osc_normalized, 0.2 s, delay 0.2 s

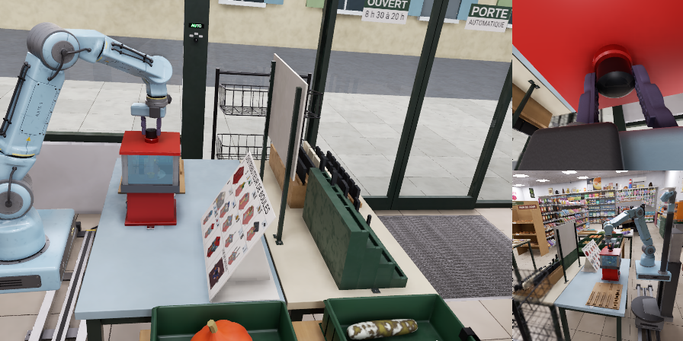R 449 231 1108, 0 0 -100, -98 18 0, 35. Base. Camera 422 -1161 1625, 23 88 -42, 97 -22 9

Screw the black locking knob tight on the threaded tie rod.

[0.010, 0.004, 0.000, -0.010, -0.004, 0.072, -0.38, 0.000, 0.000, 0.000]
